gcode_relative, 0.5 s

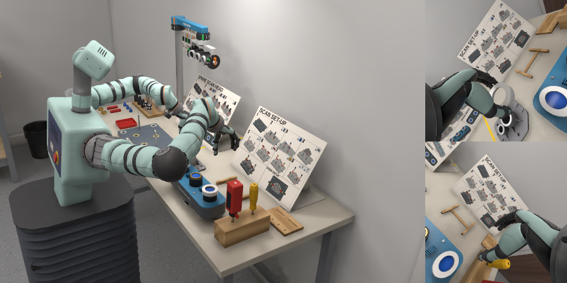R 464 -301 1077, 0 0 -100, 100 9 0, 62, tips 13 2 105, 17 76 105, 3 76 106. L 471 -11 1008, 0 1 -100, -97 26 0, 52, tips 13 -9 104, 18 -73 105, 3 -74 105. Base. Camera -199 -1359 1746, 45 77 -46, 87 -50 1

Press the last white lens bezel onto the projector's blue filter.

T1 G91 G1 X0.1 Y-0.3 Z-0.1 A0.0 B0.0 C0.0 S62.4
T2 G91 G1 X-38.9 Y-113.3 Z-20.0 A0.0 B0.0 C0.0 S37.9
